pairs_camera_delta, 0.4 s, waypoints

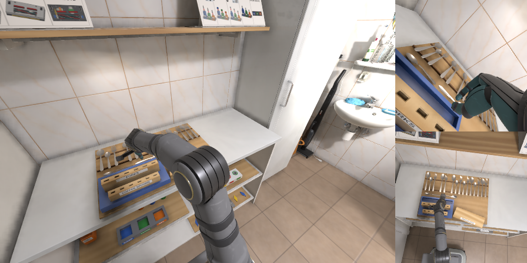R -260 113 714, 2 76 66, -46 -58 68, 0, tips 13 29 103, 14 47 104, 5 37 62. Base. Head -30 35. Camera 620, 0 -82 -58

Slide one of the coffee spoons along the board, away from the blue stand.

position x=+7 y=-2 z=+102 rotation rx=-5.4 ry=-2.7 rz=-1.5 grip=+5 thumb thumb_x=+0 thumb_y=-3 thumb_z=+1 index index_x=-1 index_y=+5 index_z=+1 middle middle_x=+0 middle_y=+0 middle_z=+1 | base forward=+0 left=-1 turn_left=+0.0
